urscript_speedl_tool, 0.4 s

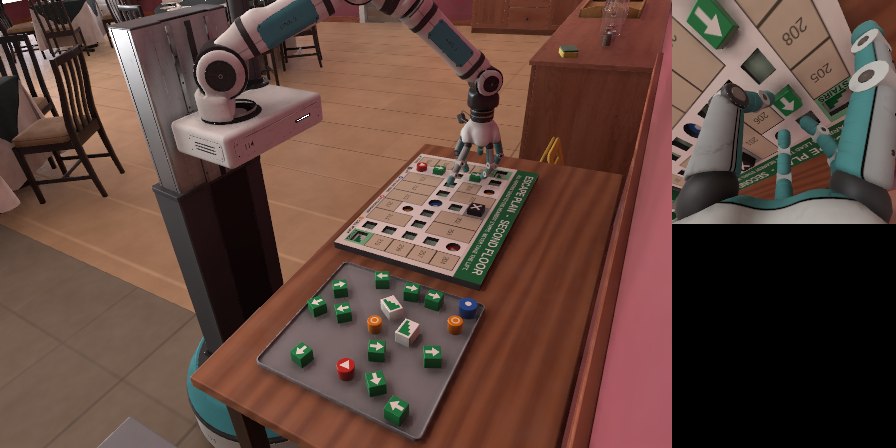R 341 634 1178, 0 100 0, 81 0 -59, 45, tips 0 -31 147, 99 -32 139, 18 24 146, -18 25 146, -102 -33 138. Base. Camera 689, -5 55 83, 100 9 0

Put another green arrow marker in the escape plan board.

speedl(in_tool([-0.203, 0.051, -0.019, 0.00, 0.00, 0.61]), a=5)
rq_move(182)
set_thumb([0.000, 0.003, 0.000])
set_index([0.018, -0.007, -0.014])
set_middle([0.000, 0.000, 0.000])
set_ring([0.001, -0.002, -0.001])
set_little([-0.013, -0.003, -0.010])
set_base([0.000, 0.000, 0.000])
